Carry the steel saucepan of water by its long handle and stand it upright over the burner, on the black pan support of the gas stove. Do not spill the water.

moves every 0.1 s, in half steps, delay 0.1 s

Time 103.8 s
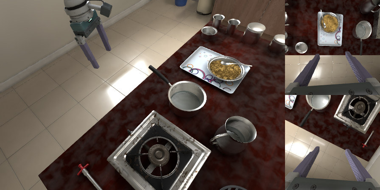C554 R459593360513599497466502406080e397522365 L570579460505597477445483418080e545501521

hold
R504502502
R511504506498502499500
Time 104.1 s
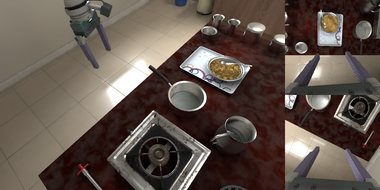C554 R459593360513599497466502406080e397522365 L570579460505597477445483418080e545501521

R526508512498506499500
R540510519496510498500
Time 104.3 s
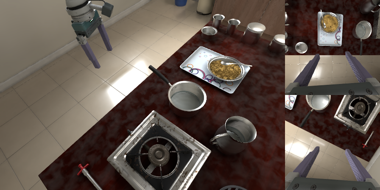C554 R461594360513599496465501406080e398524365 L570579460505597477445483418080e545501521

R559516530496514495500
R575520538494518494500
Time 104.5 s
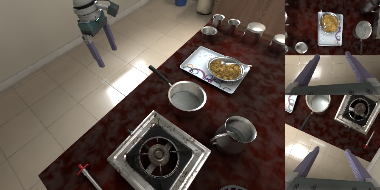C554 R465595362514599495462500408080e400530367 L570579460505597477445483418080e545501521

R588524543493520492500
R593524546491520491500
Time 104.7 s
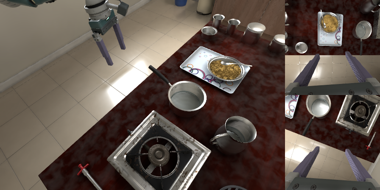C554 R473597366516598492456499410080e406538369 L570579460505597477445484418080e545501521

R595524547491520491500e586562538
R597524548493522492500e591542522
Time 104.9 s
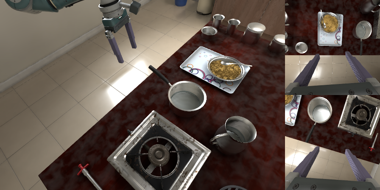C554 R482600371518598488450498414080e414546373 L570579460505597477445484418080e545501521

R595526547494522490500e594518499
R595526547494522490500e598498478
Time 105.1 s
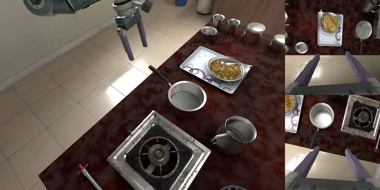C554 R492602376519597484443498418080e424551376 L570579460505597477445484418080e545501521

R591524545493520487500e604484477
R590524544495520488500e604480488
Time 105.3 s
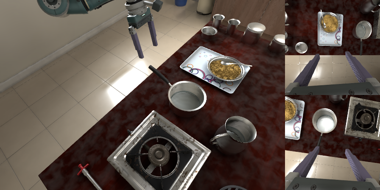C554 R502605380521596480437498422080e434551375 L570579460505597477445483418080e545501521

R576522539496518491500e591484504
R566518534498514492500e576488514
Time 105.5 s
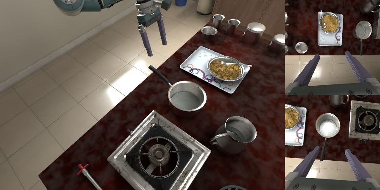C554 R511607385524594476432498427080e444549373 L570579460505597477445483418080e545501521

R547512526498510495500e553492515
R530508516500506496500e533494511
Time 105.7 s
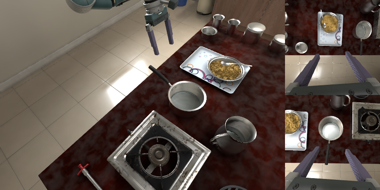C554 R517609388525593474429499430080e453548375 L570579460505597477445483418080e545501521

R516504509499504497500e515496506
R505502503
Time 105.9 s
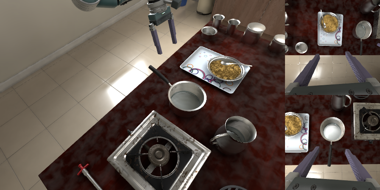C554 R519609389525593473427500431080e457548376 L570579460505597477445483418080e545501521

hold
hold
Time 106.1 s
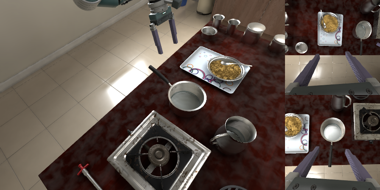C554 R520610389525593472427500432080e458547377 L570579460505597477445483418080e545501521

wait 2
R500508500e498508499 L500508500e500508500
R500520500e498520499 L500520500e500520500
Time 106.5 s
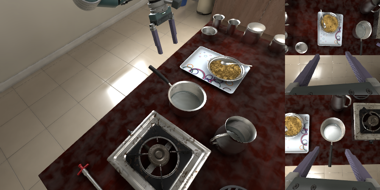C554 R520610389525593473427500432080e458547377 L570579460505597477445483418080e545501521

R500534500e498534499 L500534500e500534500
R500544500e500542500 L500544500e500542500
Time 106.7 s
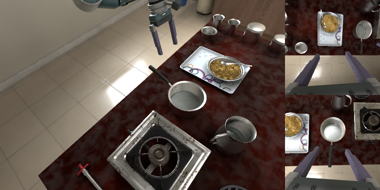C554 R520611389525593473427500432080e457549377 L570581460505597477445483418080e545503521

R500554500e499548502 L500554500e501550498
R499554502e499548502 L500554500e501550498
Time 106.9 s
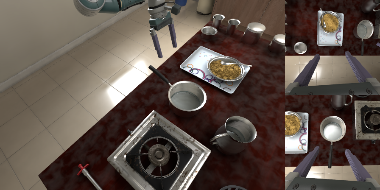C554 R520616389525593473427500432080e457553377 L570585460505597477445483418080e545507521

R499552502e499546502 L500552500e500550500
R500544500e500544500 L500544500e500546500
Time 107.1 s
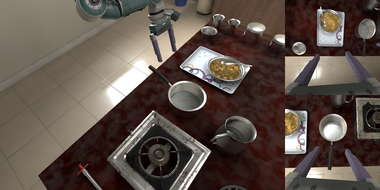C554 R520621389525593473427500432080e457558377 L570591460505597477445483418080e545512521

R501542498e498544499 L500542500e500544500
R503544499e498544499 L500544500e500544500
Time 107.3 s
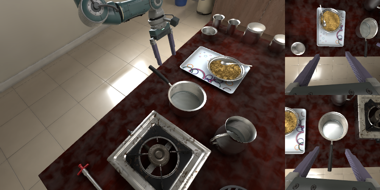C554 R519626389525593473427500432080e457562377 L570596460505597477445483418080e545517521

R500546500e500544500 L500546500e500544500
R499542502e499544497 L500542500e500542500
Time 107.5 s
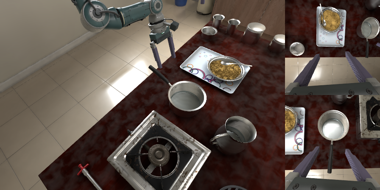C554 R520631389525593473427500432080e457567377 L570600460505597477445483418080e545521521

R500542500e499546497 L500544500e500544500
R500546500e498548499 L500546500e500546500
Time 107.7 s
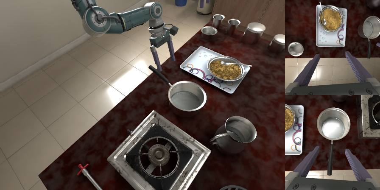C554 R520635389525593473427500432080e457571377 L571604460505597477445483418080e545526521

R500548500e500546500 L500548500e500548500
R500546500e500546500 L500546500e500546500
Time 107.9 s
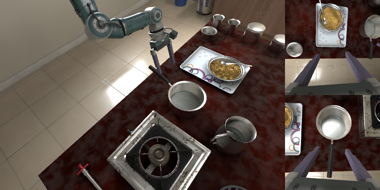C554 R520640389525593473427500432080e457576377 L570609460505597477445483418080e545530521

R500544500e498546499 L500544500e500546500
R500538500e499544497 L500538500e499542502
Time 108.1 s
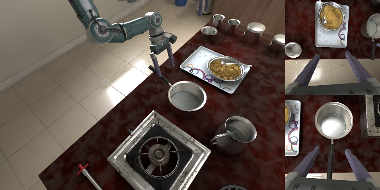C554 R520644389525593473427500432080e457581377 L571614460505597477445483418080e545535521

R500528500e500538496 L500528500e499532502
R501514498 Le499516502
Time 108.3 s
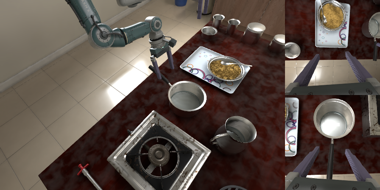C554 R519648389525593473427500432080e457585377 L570618460505597477445483418080e545539521

hold
hold
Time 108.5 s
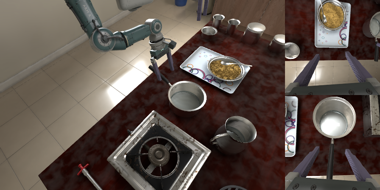C554 R520650389525593473427500432080e458588376 L570619460505597477445483418080e545541521

R500502500
hold
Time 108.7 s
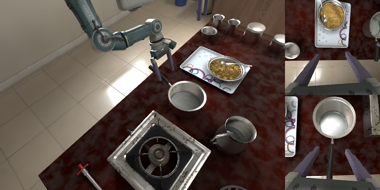C554 R520650389525593473427500432080e458588376 L570619460505597477445483418080e545541521

hold
R503510499
R505524496500500500495
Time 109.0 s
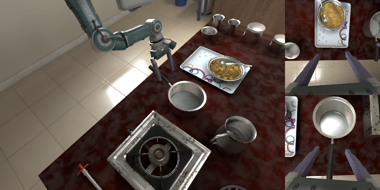C554 R520650389525593473427500432080e458588377 L570619460505597477445483418080e545541521

R509546491e508500507
R513564489500500500474e514500512
